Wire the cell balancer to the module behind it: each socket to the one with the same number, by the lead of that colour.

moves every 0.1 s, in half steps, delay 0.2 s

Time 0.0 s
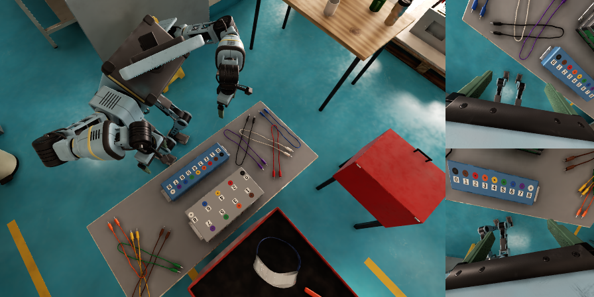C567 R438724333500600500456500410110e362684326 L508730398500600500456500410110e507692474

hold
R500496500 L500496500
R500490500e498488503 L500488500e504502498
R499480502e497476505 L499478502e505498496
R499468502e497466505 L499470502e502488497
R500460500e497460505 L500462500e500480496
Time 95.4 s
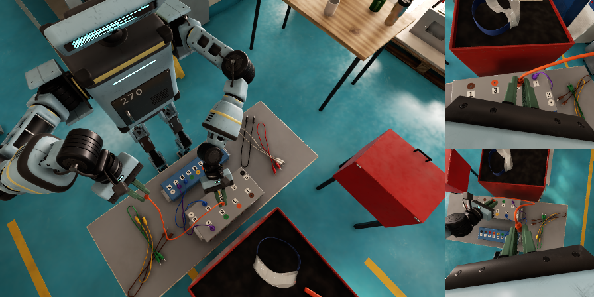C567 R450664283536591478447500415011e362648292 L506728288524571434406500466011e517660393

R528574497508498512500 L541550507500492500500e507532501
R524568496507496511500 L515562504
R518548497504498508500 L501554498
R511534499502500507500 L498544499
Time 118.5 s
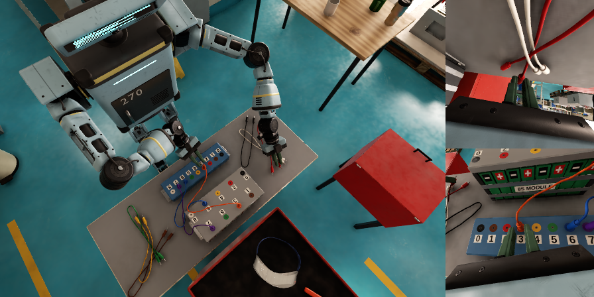C567 R479768343554570454435500424019e412696309 L574778345533570437588500547011e540693442

R516460518502490501500 L490410502507514504500
R526466516500488500500 L483430504512522505500
R531472515500488500506 L482448509513526506500e501448508
R533470514500488500500 L481454508515530504500e500476516
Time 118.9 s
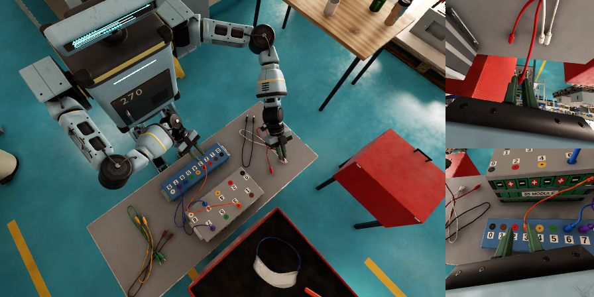C567 R480757347557571458440500420027e414690308 L573754346529572437591500542011e542676446

R534470515500486500500 L478462511515534504500e500498518
R537470515500486500506 L475462511517536504500e501502514
R544466518500482500500 L470458514520542504500e502496504
R549460522500480500506 L469452516524548502500
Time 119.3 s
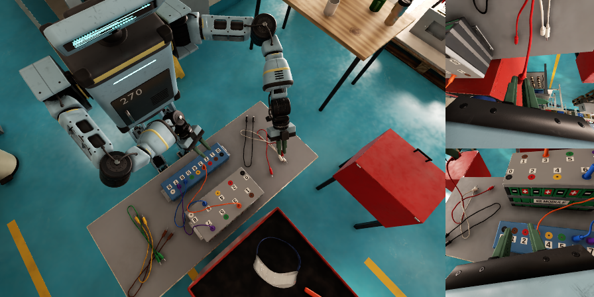C567 R486751350560571463447500415033e416685309 L570744347516578440597499525011e542669449

R552454522500480500500 L470442517524552499500
R552456522500480500505e515462513 L470446517525552498500
R550458521500478500500 L473448520525550495500
R549458522500478500505 L473446520525552492500
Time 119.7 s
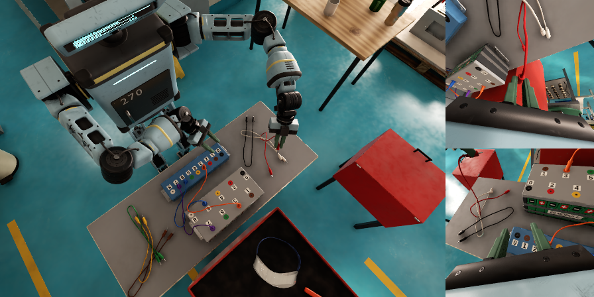C567 R498742355565571472461500408045e419679311 L563733351494588454599499487011e542666448

R543464520502482501500 L476448519525550489500
R540466517500484500500 L476444517521550487500
R533472514500486500500 L478444518520550485500
R527476512500490500504 L479444519520550482500
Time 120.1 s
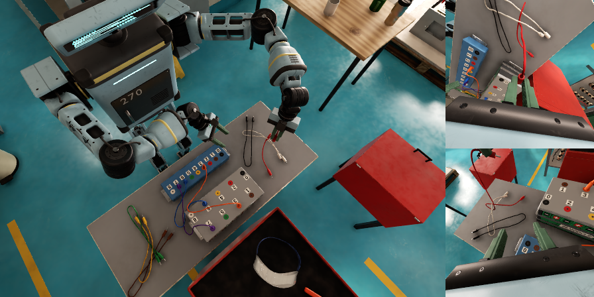C567 R508733359568571483475500403055e422672314 L557721355486596474587500451011e541660443

R521482509500492500500e508484509 L479444519518550481500e488456483
R515488507500494500500 L480444518517550480500
R509492505500496500500 L482444516515550479500
L483444514512550479500
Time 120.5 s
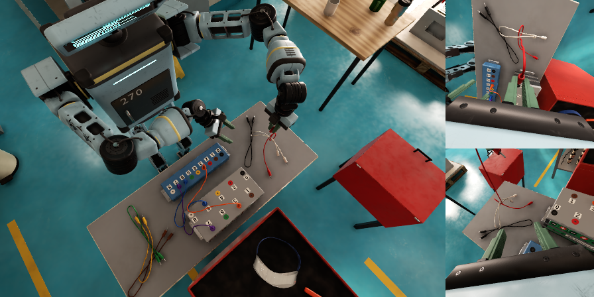C567 R515727362570571488484500401059e424669316 L552709359493599493562499422011e539652439

L481442513509550476500
L481442513508550475500
L483442512505550475500
L484440510502550476500
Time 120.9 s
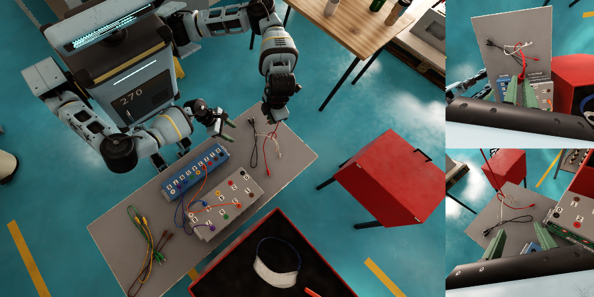C567 R516726363570571489485500401059e425668316 L548696363509600502528499404011e537644439

L484440510499548476500e490470528
L482440509498550475500e490472534
L481440508496550476500e492478538
L479442506493550476500
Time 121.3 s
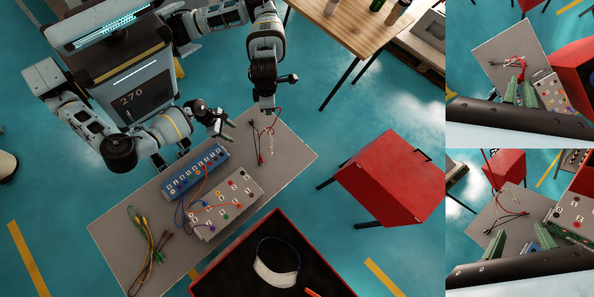C567 R516726363570571489485500401059e424668316 L545683365527596497490499400011e535638444

L481438505491550477500
L479440503489550478500
L478442505485548480500
L476440504482550480500
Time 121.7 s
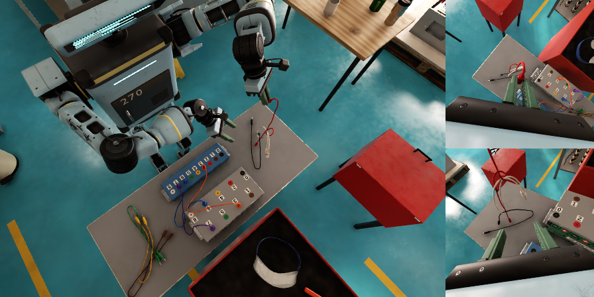C567 R516726362570571489485500401059e425668316 L540670367540589479453500412011e534635453

L476438504483550483500
L476434504483548486500e498512550
L477418502483542489500e494502536
L480402502485534490500e492490519
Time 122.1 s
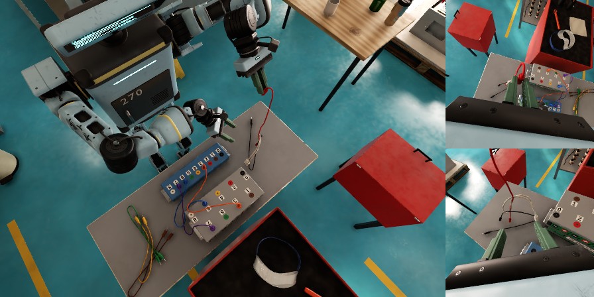C567 R516726363570571489485500401059e424668316 L535657368539579454424500435011e534637464

L487392500489522494500e487476500
L493390499495510496500e481458482
L497392500498504499500e479452472
L500404500e477454471
